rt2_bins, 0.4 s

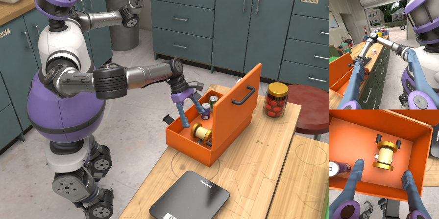R 530 -368 94, 34 -38 -86, -73 -68 1, 90. L 360 79 454, -41 -91 -7, -91 40 10, 100. Camera 285 -1395 976, 10 78 -62, 99 -15 -3

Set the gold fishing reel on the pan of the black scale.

0 129 126 121 129 128 127 24 128 128 128 128 128 128 0
